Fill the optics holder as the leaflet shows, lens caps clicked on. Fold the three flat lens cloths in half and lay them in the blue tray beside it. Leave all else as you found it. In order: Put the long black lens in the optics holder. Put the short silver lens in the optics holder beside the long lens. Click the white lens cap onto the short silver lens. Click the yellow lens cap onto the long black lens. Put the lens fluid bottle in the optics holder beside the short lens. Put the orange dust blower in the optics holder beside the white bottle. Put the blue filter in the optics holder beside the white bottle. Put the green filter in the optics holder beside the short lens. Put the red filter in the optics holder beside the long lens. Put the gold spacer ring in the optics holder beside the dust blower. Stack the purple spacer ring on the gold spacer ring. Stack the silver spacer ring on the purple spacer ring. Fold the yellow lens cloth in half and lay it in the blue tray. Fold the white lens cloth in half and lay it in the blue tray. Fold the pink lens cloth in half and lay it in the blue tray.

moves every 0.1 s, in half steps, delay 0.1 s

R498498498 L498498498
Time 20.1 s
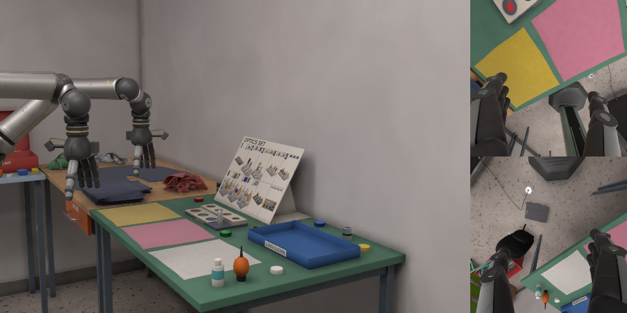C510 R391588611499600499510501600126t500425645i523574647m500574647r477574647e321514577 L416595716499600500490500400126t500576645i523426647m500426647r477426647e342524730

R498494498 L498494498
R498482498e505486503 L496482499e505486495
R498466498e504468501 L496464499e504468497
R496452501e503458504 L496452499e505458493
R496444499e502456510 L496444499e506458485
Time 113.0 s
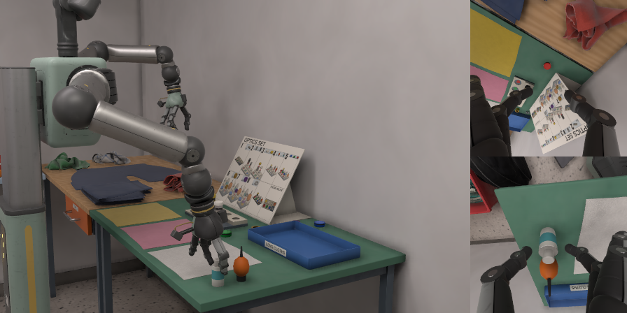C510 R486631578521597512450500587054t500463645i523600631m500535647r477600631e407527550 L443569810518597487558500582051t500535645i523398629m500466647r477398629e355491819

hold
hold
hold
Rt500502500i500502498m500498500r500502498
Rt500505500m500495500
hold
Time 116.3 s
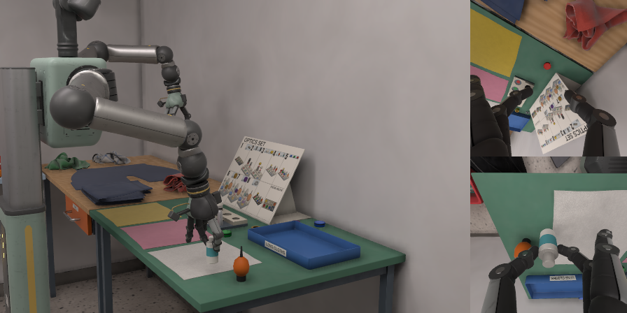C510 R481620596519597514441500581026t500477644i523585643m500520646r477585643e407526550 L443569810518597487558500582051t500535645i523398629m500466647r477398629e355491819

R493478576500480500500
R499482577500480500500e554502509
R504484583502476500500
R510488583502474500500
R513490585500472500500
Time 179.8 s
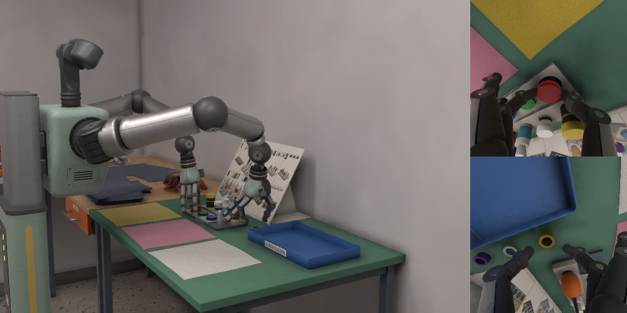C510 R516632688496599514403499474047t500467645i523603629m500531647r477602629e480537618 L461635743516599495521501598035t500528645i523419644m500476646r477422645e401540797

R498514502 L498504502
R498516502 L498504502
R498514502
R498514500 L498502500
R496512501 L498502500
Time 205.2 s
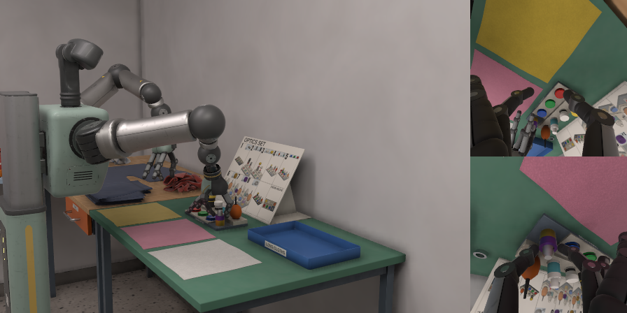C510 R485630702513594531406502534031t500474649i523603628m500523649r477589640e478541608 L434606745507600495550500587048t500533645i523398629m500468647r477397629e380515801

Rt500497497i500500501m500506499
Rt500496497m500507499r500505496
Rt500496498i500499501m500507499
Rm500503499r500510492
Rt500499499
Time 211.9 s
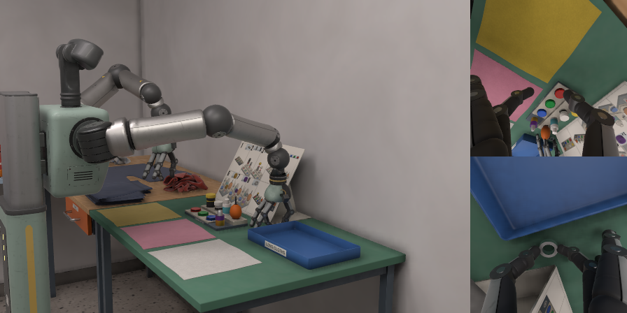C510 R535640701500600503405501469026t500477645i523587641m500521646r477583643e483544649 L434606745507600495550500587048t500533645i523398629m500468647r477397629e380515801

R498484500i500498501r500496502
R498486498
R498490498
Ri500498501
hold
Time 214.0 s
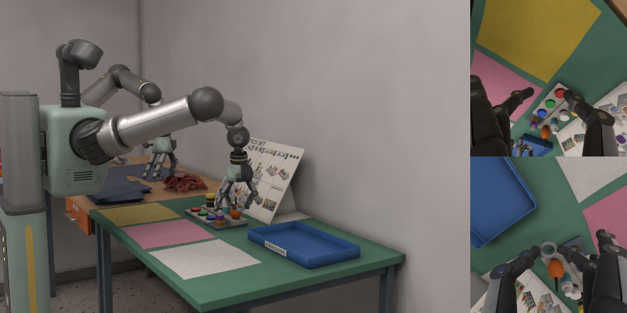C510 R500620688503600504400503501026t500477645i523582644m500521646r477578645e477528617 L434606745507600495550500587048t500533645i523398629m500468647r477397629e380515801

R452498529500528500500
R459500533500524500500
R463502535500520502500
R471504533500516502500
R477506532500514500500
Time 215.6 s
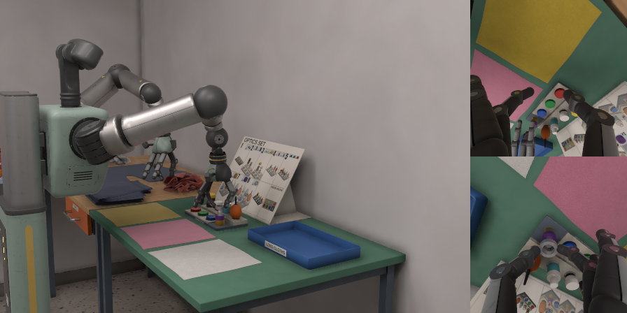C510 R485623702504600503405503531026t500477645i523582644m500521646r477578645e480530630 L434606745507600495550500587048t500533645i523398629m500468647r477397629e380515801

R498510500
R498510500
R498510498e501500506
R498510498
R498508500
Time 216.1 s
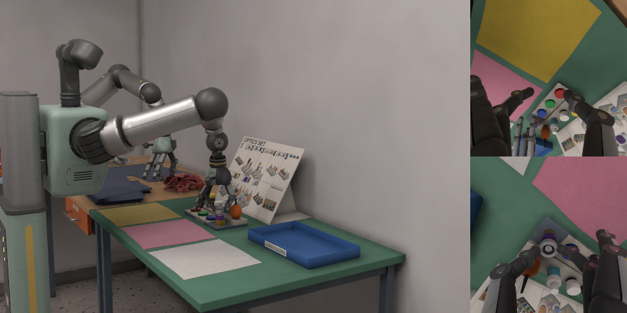C510 R485627702504600503405503531026t500477645i523582644m500521646r477578645e480530630 L434606745507600495550500587048t500533645i523398629m500468647r477397629e380515801

R498508500
R498506500
hold
R498500498
hold
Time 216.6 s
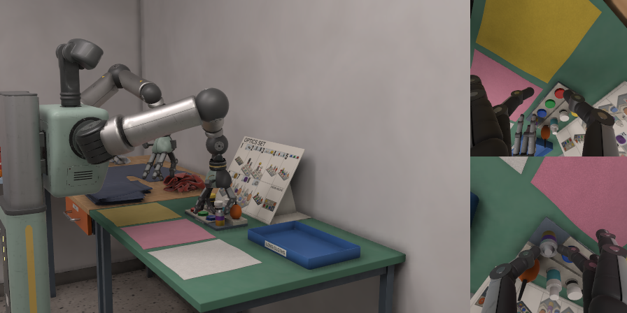C510 R485629702504600503405503531026t500477645i523582644m500521646r477578645e480531631 L434606745507600495550500587048t500533645i523398629m500468647r477397629e380515801

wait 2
Rt500505499m500493498
Rt500499500m500499500
Rm500501500
hold
Rt500499500m500501500
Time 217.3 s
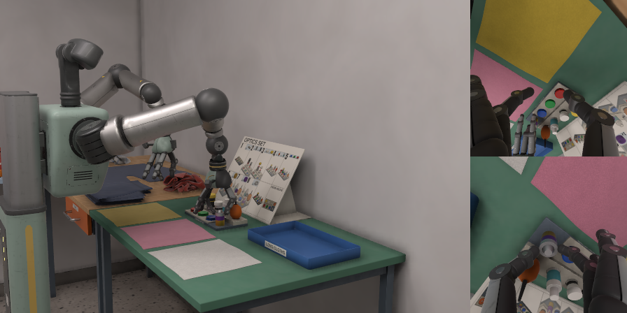C510 R485629702504600503405503531030t500475645i523582644m500523647r477578645e480531630 L434606745507600495550500587048t500533645i523398629m500468647r477397629e380515801

hold
Rt500495500i500501499m500505500r500502499
Rt500494500i500511493m500506500r500513493
Ri500514492r500514492
Ri500513491r500514492
Ri500511492r500513491
Ri500508494r500510492
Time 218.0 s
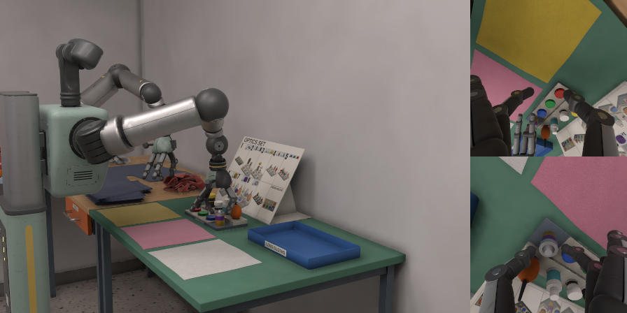C510 R485629702504600503405503531041t500470645i523597634m500529647r477596635e480531630 L434606745507600495550500587048t500533645i523398629m500468647r477397629e380515801

Ri500505495
Ri500502498r500503497
Ri500502498r500504496
Ri500504496r500504496
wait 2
R498494500 L498496498
R498482500e501486504 L498484498e502484498
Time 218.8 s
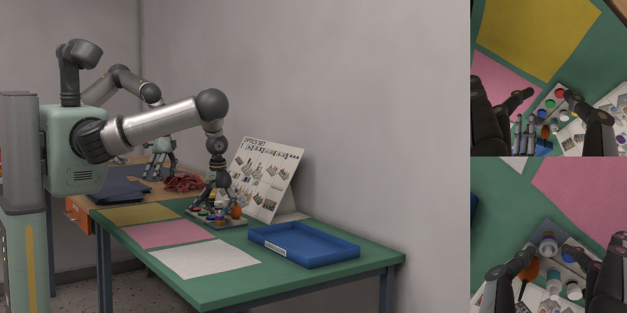C510 R485628702504600503405503531042t500469645i523600632m500529647r477598633e480531630 L434606745507600495550500587048t500533645i523398629m500468647r477397629e380515801

R498466500e501468504 L498466498e502468498
R498452498e500458502 L496452499e500458500
R498446498r500504496e498454500 L496444501e498454498
R498452500e500458502 L498452500e500458498
R498456500e501460504 L498458500e504462499
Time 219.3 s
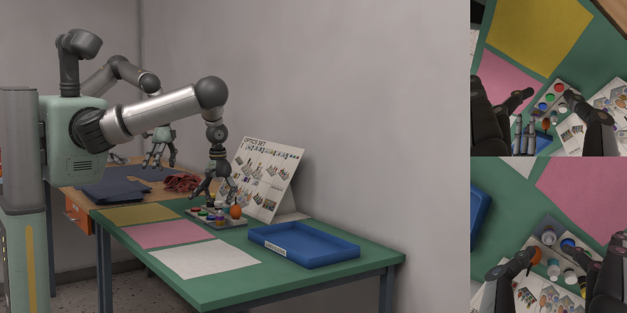C510 R485617702504600503405503531042t500469645i523600632m500529647r477598633e480520630 L434594745507600495550500586048t500533645i523398629m500468647r477397629e380503801

R498460500e501460504 L498460500e504462499
R498460500r500504496e501460504 L498458500e504460499
R498460498e503462504 L498462498e504462499
R498468498e503466504 L498470498e508466501
R498484498e503480504 L498484498e506480501
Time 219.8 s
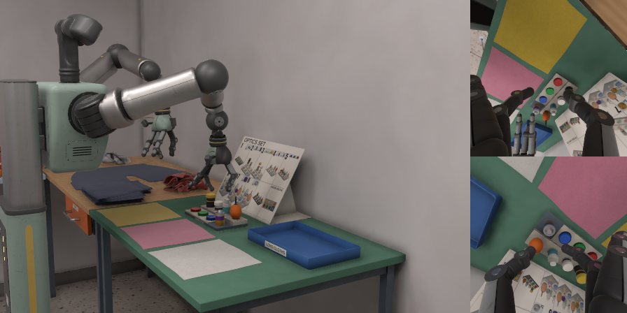C510 R485606702504600503405503531042t500469645i523600632m500529647r477598633e480510630 L434584745507600495550500587048t500533645i523398629m500468647r477397629e380493801

Rr500504496
hold
R498496500 L498496500
hold
Ri500502498r500505496
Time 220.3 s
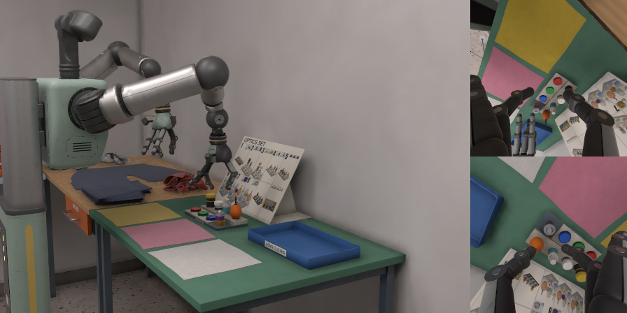C510 R485606702504600503405503531042t500469645i523600632m500529647r477598633e480509631 L434584745507600495550500587048t500533645i523398629m500468647r477397629e380492801

Rt500495501i500499500m500505501r500502498
Rt500482504i500492506m500518503r500494504
Rt500468503i500488508m500531502r500486509
Rt500464500i500484509m500532500r500481511
Rt500469496i500489506m500528497r500488506
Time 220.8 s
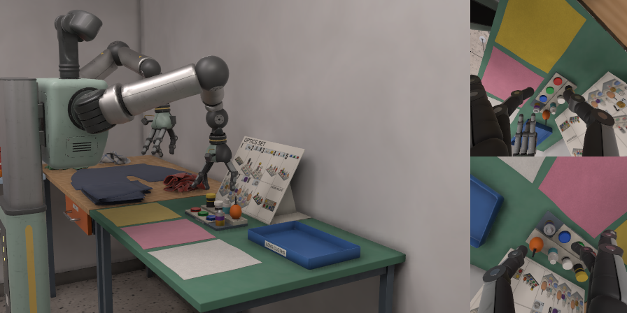C510 R485606702504600503405503531097t500443649i523583644m500557650r477582644e480509631 L434584745507600495550500587048t500533645i523398629m500468647r477397629e380492801

Ri500495502
Ri500501499r500502498
Rt500496498i500504497r500504497
Ri500505497m500501499r500505497
Ri500505497r500505497 Lt500504501i500502502m500496501r500503502
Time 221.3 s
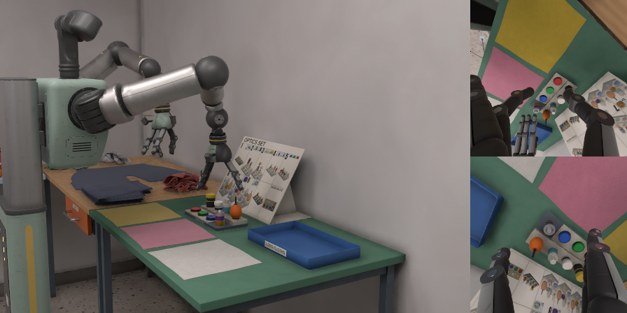C510 R485606702504600503405503531126t500425645i523573649m500574647r477573649e480509631 L434584745507600495550500587048t500533645i523398629m500468647r477397629e380492801

Rt500499500i500505497r500505497 Lt500516504i500508506m500485503r500511508
Ri500505497r500505497 Lt500530503i500516512m500469502r500516512
Lt500536499i500523514m500466499r500519512
Lt500528497i500517510m500477497r500518510
Ri500505496 Lt500515497i500511505m500487497
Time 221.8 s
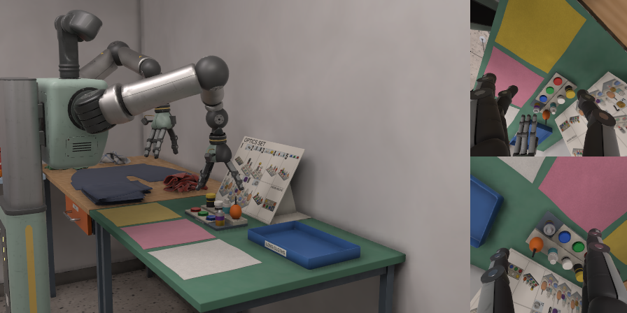C510 R485606702504600503405503531126t500424645i523573649m500574646r477572649e480509631 L434584745507600495550500587117t500568648i523419644m500433649r477419644e380492801

Lt500508497i500507502m500493498r500507503
Ri500504497 Lt500505498
Rt500502500i500498499m500499500r500501497 Lt500502499i500503501m500500499r500503501
R492498499500498500500t500505500i500493501m500495500r500497498 L494502501500502500500t500497499i500505500m500505499r500506500
R486500500500494500500t500508500i500490501m500492500r500493498 L490508504502504500500t500493500i500508500m500508500r500509500
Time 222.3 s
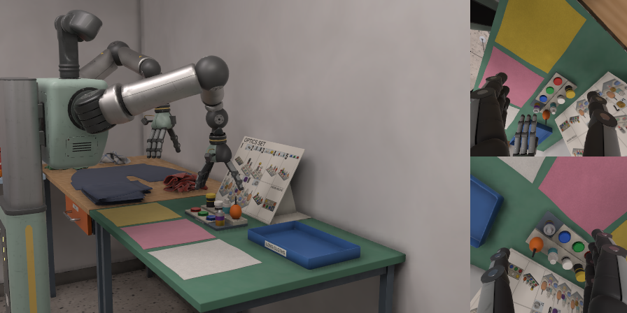C510 R485606702504600503405503530126t500426645i523573647m500572647r477570649e480509631 L434584745507600495551500586126t500574645i523428647m500429647r477428647e380492801

R474500502500490500500t500509500i500490500m500490500r500492498 L483514509502506500500t500490500i500510500m500509500r500510500
R462502504500484500500t500510500i500490500m500490500r500491499 L474522515502510502500t500490500i500510500m500510500r500510500
R450504507498478500500t500508499i500490499m500490499r500491499 L467530518500514502500t500492500i500510500m500510500r500510500
R442504508498474500500t500507500i500490500m500490500r500490500 L465536520502516502500t500493500i500510500m500510500r500510500
R440504506498472500500t500506499i500489500m500489500r500490500 L463536521502516502500t500494499i500511500m500511500r500511500
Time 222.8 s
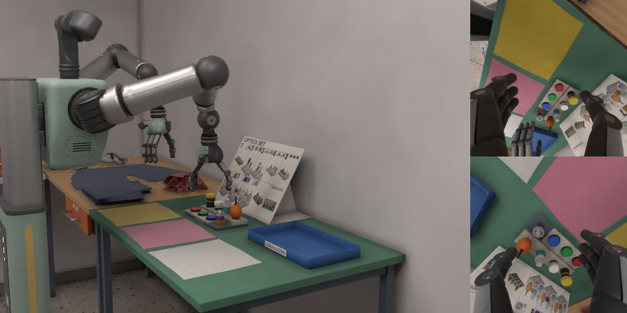C510 R474607703503600502401503514098t500439645i523556647m500556646r477556647e480508633 L427591749506600496559499580099t500561646i523444647m500444647r477444647e378496805

R444504506500474500500t500507499i500489500m500489500r500489500 L463536521502516502500t500493499i500511500m500511500r500511500
R442506506500474500500t500507499i500489500m500489500r500489500 L463536521502516502500t500493499i500511500m500511500r500511500
R441506510498474500500t500508500i500489500m500489500r500489500 L463536521502518502500t500492500i500511500m500511500r500511500
R442510516498476500500t500509500i500488500m500488500r500489500e497496543 L463536521502518502500t500491500i500511500m500512500r500511500
R443514520498478500500t500510500i500495500m500495500r500490500e498498547 L461538521502516502500t500490500i500505500m500505500r500505500
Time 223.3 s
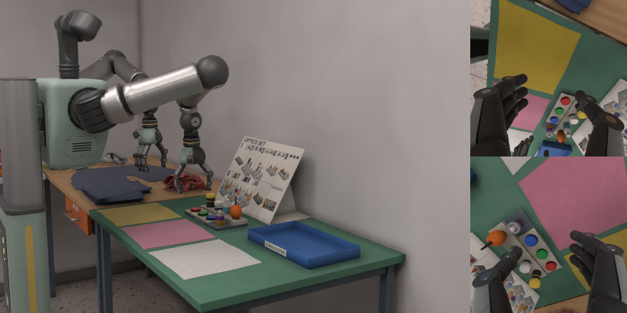C510 R459609706502600502401503490072t500449645i523539647m500539647r477540647e480508641 L418601754504600497572499570072t500551645i523461647m500461647r477461647e373502811

R443516524498480502500t500510500i500495500m500495500r500495500e497504553 L461536523502516502500t500490500i500505500m500505500r500505500
R444518526500482502500t500510500i500496500m500497500r500496500 L463534521502516502500t500490500i500504500m500503500r500504500
R442520528500482500500t500510500m500497500r500498500 L465536520503516504500t500490500m500503500e488518512
R444520528500482500500t500503500m500497500r500496500 L465538520505516503500t500497500i500503500m500503500r500503500
R442520528500482500500m500499500r500499500 L465536520504516501500i500501500m500501500r500501500
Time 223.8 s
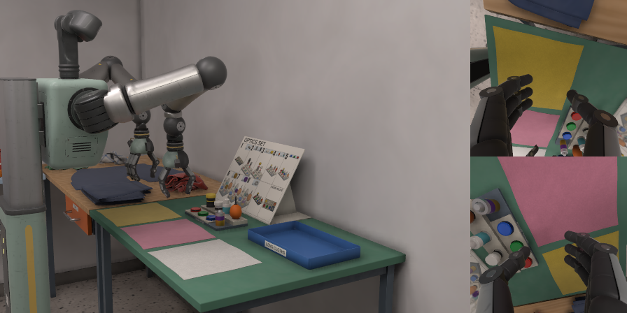C510 R444615713502600501404502472054t500462645i523534647m500534647r477533647e478510657 L408612761501600499581499558054t500538645i523466647m500467647r477466647e369507815

R444518528498482500500t500502500 L466534516502514502500t500498500
R444518528498482500500t500504500i500498500m500498500r500499500 L470534513502512502500t500495499i500503499m500502499r500503499
R444520528500484502500t500512498i500494499m500494499r500495499 L474532513502508500500t500487498i500507499m500506499r500507499
R446522528500484502500t500502500i500500499m500501500r500501500 L479530508500504500500t500498500i500499500m500499500r500499500
R451520525500484500500i500502500m500502500 L482528503500502500500i500498500r500498500
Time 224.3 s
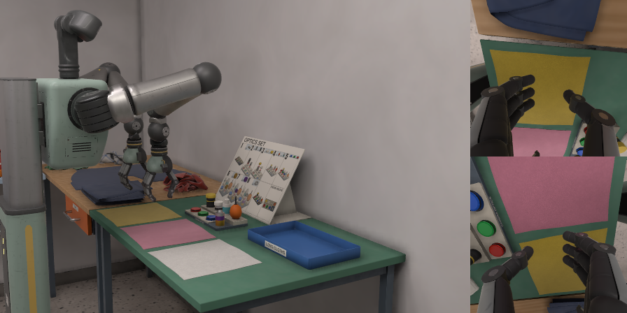C510 R429621721501600500410501457044t500468644i523530646m500530646r477530646e473514674 L401621765501600500586499550043t500531644i523470646m500470646r477470646e365514819

R459522519500488500500e478514548 L484528501
R466526516500492500500t500499500e482516540 L486526500m500499500
R474528513e487522533 L488526500r500499500
R479530510e490524526 L488528500
R483530507 L486526502e491534508
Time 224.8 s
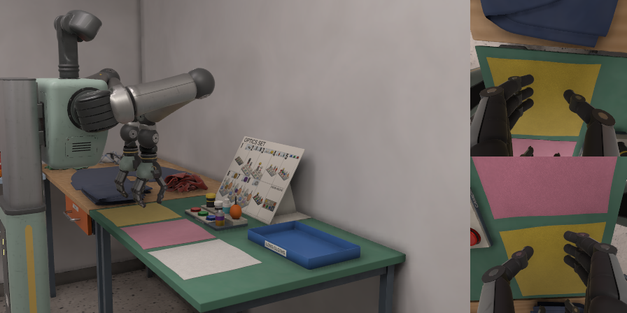C510 R420628726501600500413501451049t500466645i523533647m500533646r477533647e468519685 L397629765501600500587499550050t500534645i523468646m500467646r477467646e365520820

R487524506502498500500 L488520502e489534508
R490516504 L492514499e491524508
R494510501500500500500 L496510499e498512502
R498506498 L498504498e502508498
hold
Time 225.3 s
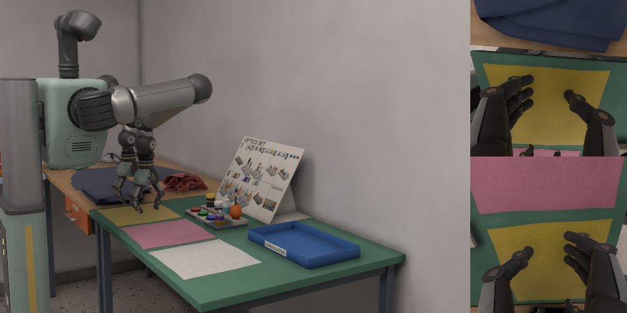C510 R418633728501600500413501450049t500466645i523533647m500533646r477533647e467523688 L395633766501600500587499550050t500535645i523468646m500467646r477467646e363526822

hold
hold
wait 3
R499500496 L501498496
hold
R499498496
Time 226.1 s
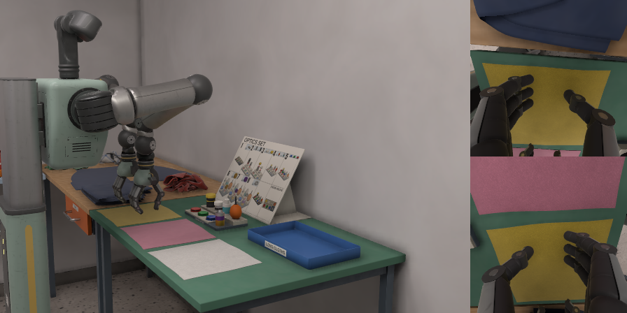C510 R418633727501600500413501450049t500466645i523533647m500533646r477533647e467523688 L395633766501600500587499550050t500535645i523468646m500467646r477467646e363526822

R499498496
hold
R500500498
R500502498 L498502498
R500506498 L498506498
R500512498 L497512496
R498516498 L497516496
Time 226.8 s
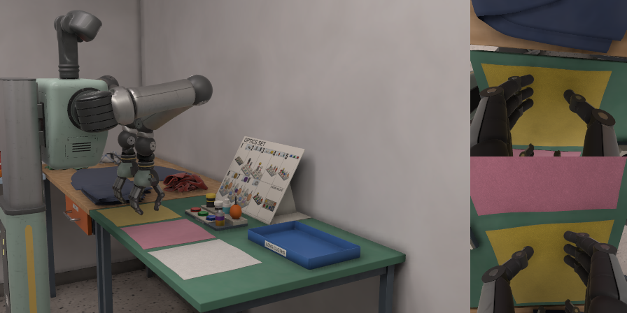C510 R418634727501600500413501450049t500466645i523533647m500533646r477533647e467524688 L395634766501600500587499550050t500535645i523468646m500467646r477467646e364527822

R498518498 L497520496
R500518498 L497518496
R499516496 L498516498
R497514496 L498514498e496524503
R498510498 L497510496e496526503
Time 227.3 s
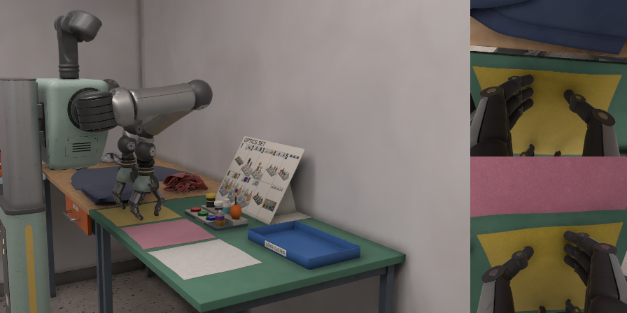C510 R418639727501600500413501450049t500466645i523533647m500533646r477533647e467528689 L395639766501600500587499550050t500535645i523468646m500467646r477467646e364532822

R500506498 L497506496e496522503
R502504498 L500504498
Li500499501
hold
hold
Rt500503500i500497500m500498500r500497500 Lt500497500i500502501m500502501r500502501
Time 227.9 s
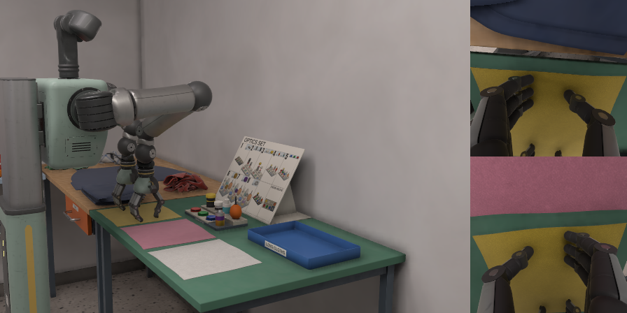C510 R418640727500600500413500450049t500466645i523533646m500533646r477533647e467528689 L394640766500600500587500550049t500535645i523468646m500468646r477467646e363534822

Rt500505500i500495500m500495500r500495500 Lt500495500i500505501m500504501r500504501
Rr500495500 Lt500495500i500505500m500505500r500505500
R502502498t500505500i500495500m500495500r500495500 Lt500495500i500505500m500505500r500505500
Rt500505500i500495500m500495500r500494500 Lt500495500i500506500m500506500r500505500
Rt500505500i500495500m500495500 Lt500495500r500505500
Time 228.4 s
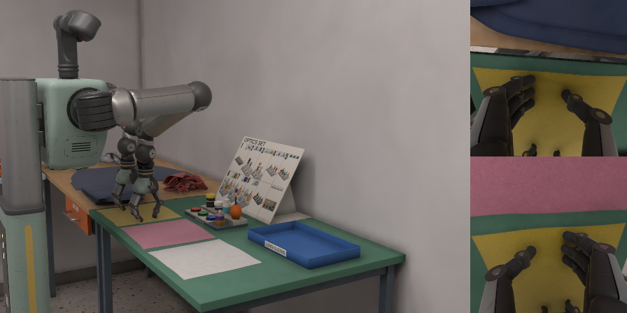C510 R417640727500600500413500450037t500472645i523531647m500527646r477529647e467528689 L394640765500600500587500550041t500529645i523471647m500471647r477470647e363534822

Rt500505500i500495500m500496500r500494500 Lt500495500m500506500r500505500
Rt500505500i500495500m500496500r500494499 L506504501502500498500t500495500i500506500m500506500r500506500
R504502499t500505500i500495500m500496500r500494499 Lt500495500m500502500r500506500
Rt500505500i500499499m500496500r500494499 Lt500495500i500502499m500502499r500506500
Rt500505500m500496500r500495500 Lt500495500r500506500
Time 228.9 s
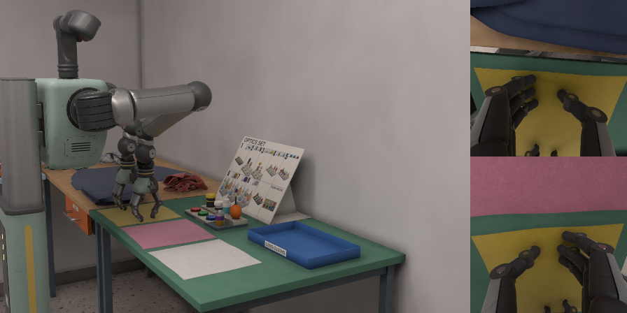C510 R417640727500600500413500450024t500479645i523530647m500520646r477522646e467528689 L394640765499600500587501550033t500522645i523471647m500471647r477477647e364534822

Rt500505500i500499500m500496500r500496500 Lt500495500r500506499
Rt500505500i500500501m500496500r500496500 Lt500495500i500501500r500502500
Rt500505500i500500501m500495500r500495500 Lt500495500r500502499
Rt500505500m500495500 Lt500495500
Rt500505500m500495500r500496500 L502504500t500495500r500501500
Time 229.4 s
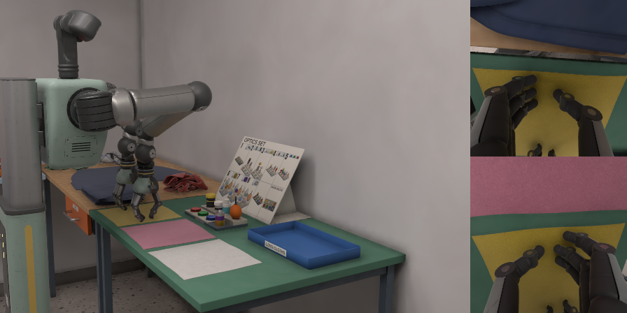C510 R418640727500600500413500450011t500485645i523532647m500514646r477515646e467528689 L394640766500600500587500550026t500516645i523472647m500473646r477475647e363534823

Rt500505500m500495500r500495500 Lt500494500
Rt500505500m500495500 Lt500498499i500501500r500501500
Rt500505500m500495500r500495500 Lt500492496i500505499m500504499r500506498
Rt500505500m500495500r500495500 Lt500485492i500509498m500509498r500510497
Rt500505500m500495500r500495500 Lt500480489i500512497m500512497r500513496
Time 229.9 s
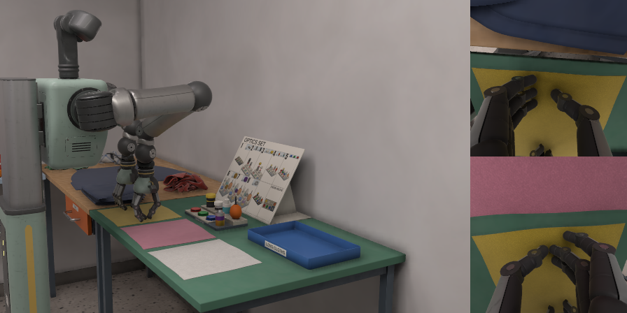C510 R418640727500600500413500450000t500492645i523532647m500508647r477509647e467528689 L394640765500600500587500550014t500508642i523473646m500476646r477478646e363534822

Rt500505500m500494500r500495500 Lt500485492m500509498r500510498
Rt500506500m500493499r500495500 Lt500510506i500498501m500496502r500496502
Rm500493499r500495500 Lt500511508i500497502m500497502r500496503
Rt500503499i500499500m500496499r500499500 Lt500508507i500501502m500501502r500500502
Rt500511494i500494498m500491496r500496498 Lt500501503
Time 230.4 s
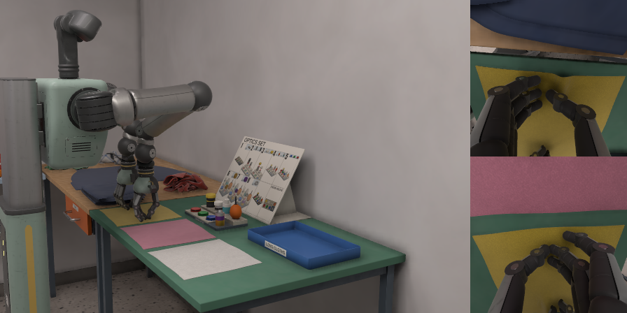C510 R418640727500600500413500450000t500494647i523531647m500507648r477503647e467528689 L395640766501600500587499550007t500506644i523479645m500482646r477484645e364534822

Rt500519489i500489497m500487494r500493496 Lt500498501i500503501m500503501r500502501
R500498498500500500500t500523486i500487497m500483493r500490495 L500500498t500496501i500504501m500504501r500503501
Rm500483493 L500500498m500505500r500504500
Rt500520488r500496498 Lt500496500i500505500m500506500r500505500
Rm500481492 Li500507499m500506499r500505500
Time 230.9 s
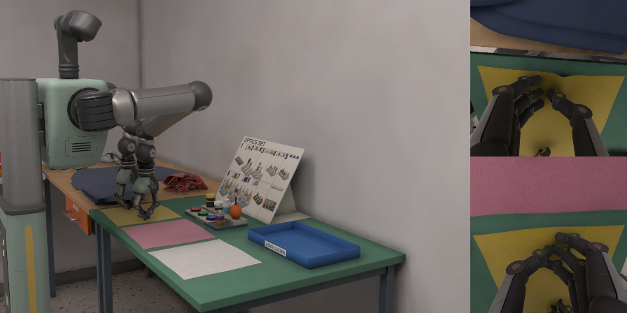C510 R418640727500600500413500450000t500499644i523518644m500510649r477493642e467528689 L395640766501600500587499550000t500504646i523481647m500487647r477488646e363534822

Li500502499m500506500r500505500
Rt500518489 L500500498t500507499i500512499m500504500r500502500
R500490498t500502500i500511504m500496499r500515507 L504490499t500512499i500506500m500500499r500497500
R499480496t500462509i500534507m500532505r500543512 L509480503t500517498i500500499m500495499r500493500
R501482496t500432504i500550503m500556500r500569507 L506482501498500502500t500514500i500493500m500491500r500490500
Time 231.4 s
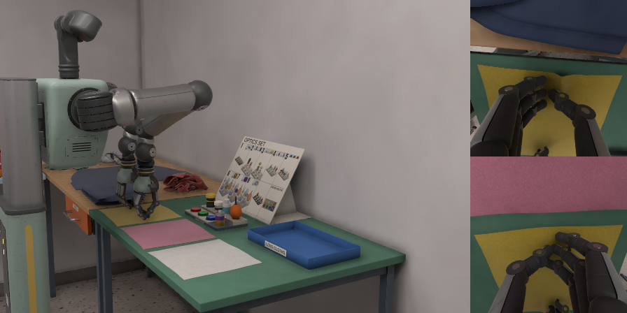C510 R418638727500600500413500450005t500493647i523530649m500516651r477509649e467527689 L396638766501600500587499550006t500513645i523489647m500489646r477489647e363533822

Rt500437500m500558496r500556501 Lt500512500i500489500m500489500r500489500
Rt500456493i500524496r500536495 L500498498500500500500t500510500i500488500m500489500r500488500
Rt500476493i500512497r500521494 Lt500511500i500488500m500488500r500488500
R498500498t500487495 Lt500511500i500488500m500488500r500488500
Rt500493497r500507497 Lt500512500i500488500m500488500r500488500
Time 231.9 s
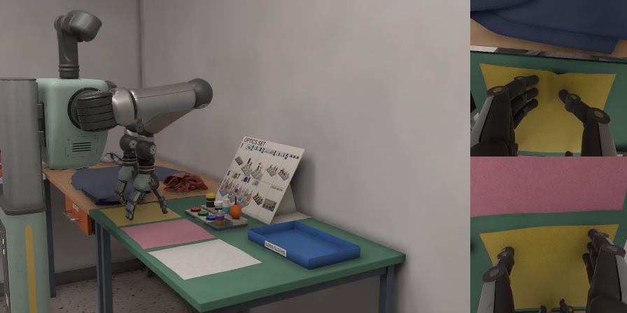C510 R418637727500600500413500450126t500428647i523573647m500573647r477571648e467526688 L396637767500600500587500550040t500529645i523472647m500472647r477472647e363532823

Rm500501499 Lt500512500i500488500m500489500r500488500
Lt500513500i500488500m500489500r500488500
Lt500513500i500488500m500488500r500489500
Lt500513500i500489500m500488500r500489500
Lt500512500i500489500m500488500r500489500
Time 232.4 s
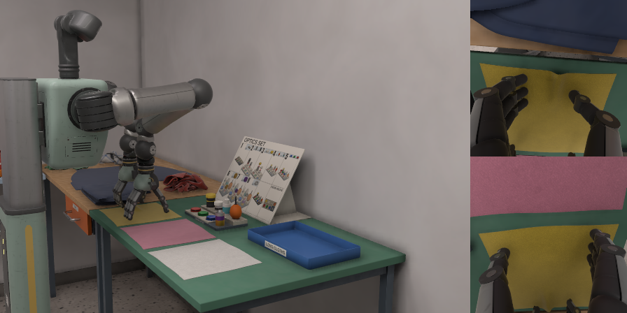C510 R418637727500600500413500450126t500425645i523574647m500574647r477574647e467526689 L396637767500600500587500550075t500547645i523454647m500454647r477455647e363532823

Lt500512500i500489500m500488500r500488500
Lt500512500i500488500m500489500r500488500
Lt500514500i500488500m500489500r500488500
Lt500512500i500489500m500489500r500489500
Lt500513500i500489500m500489500r500489500
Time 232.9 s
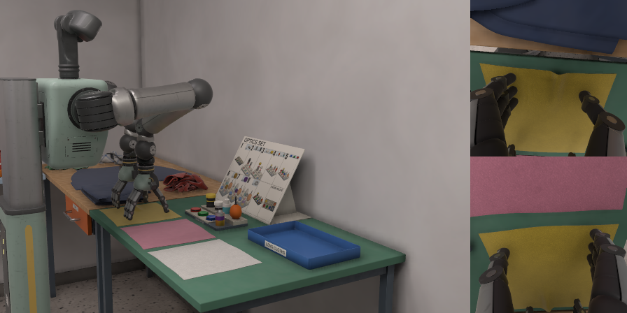C510 R418637727500600500413500450126t500424645i523574647m500574646r477574646e467526689 L396637767500600500587500550111t500565645i523436647m500436647r477436647e363532823

Lt500511500i500491500m500490500r500491500
Li500494500r500494500
Lm500497500
Lr500499500
hold
hold
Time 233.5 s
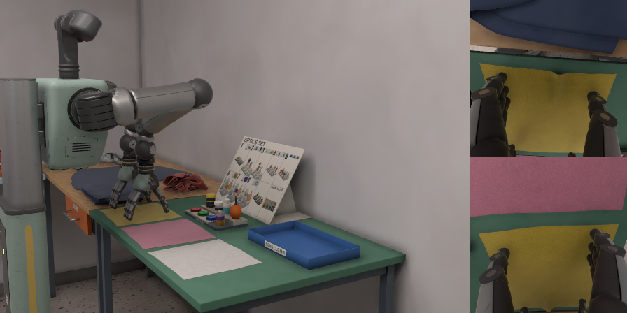C510 R418637727500600500413500450126t500424645i523574647m500574646r477574646e467526689 L396637767500600500587500550126t500576645i523426647m500426647r477426647e363532823

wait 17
R500500498
R500502498 L500502498
R500506498500500502500 L499506496
R500510498 L497508496
R500510498 L497508496
R498510498 L498508498
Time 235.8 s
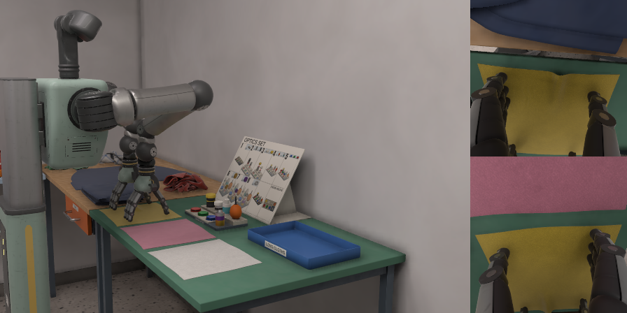C510 R418639727499600500413499450126t500424645i523574647m500574646r477574646e468528688 L396639766500600500587500550126t500576645i523426647m500426647r477426647e363534822

R498508498500500500500 L500508498
R500506498 L500506498
R500504498
R500502498 L497502496
R500502498
L498502498500500500500
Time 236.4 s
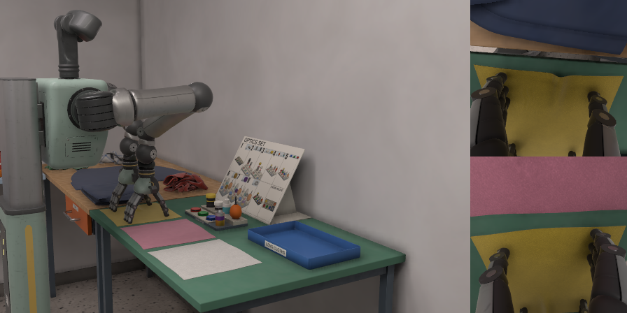C510 R418641727499600500413499450126t500424645i523574647m500574646r477574646e467529689 L396641766500600500587500550126t500576645i523426647m500426647r477426647e363534822

hold
hold
Rt500502500i500498500m500498500r500498500 Lt500498500i500502500m500502500r500502500
Rt500506500i500495500m500494500r500494500 Lt500494500i500505500m500506500r500505500
Rt500509500i500491500m500491500r500491500 Lt500491500i500508500m500509500r500509500
Rt500512500i500488500m500489500r500490500 L499500496t500488500i500511500m500511500r500511500
